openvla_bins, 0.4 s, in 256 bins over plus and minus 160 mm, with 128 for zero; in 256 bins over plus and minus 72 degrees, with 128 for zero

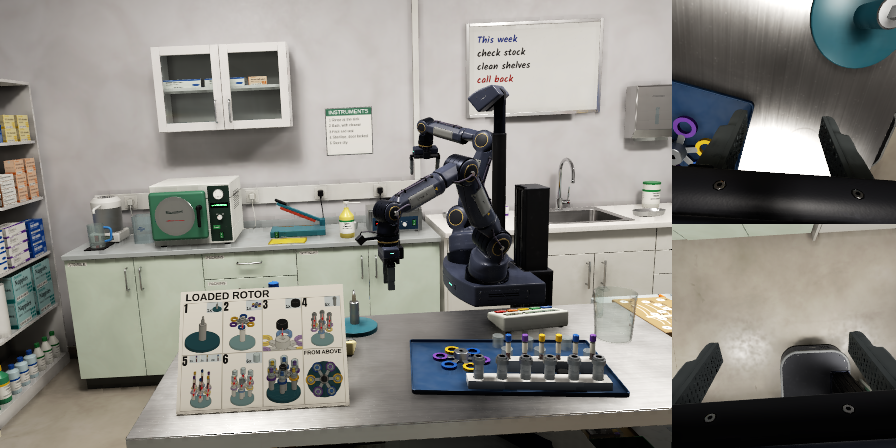R 422 -253 2613, 3 89 45, 100 -6 6, 110. L 164 182 1688, 4 98 19, -9 -19 98, 62. Base. Camera 690, -4 -98 -19

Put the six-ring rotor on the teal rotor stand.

128 128 128 128 128 128 255 179 152 80 128 124 127 140 128 128 128
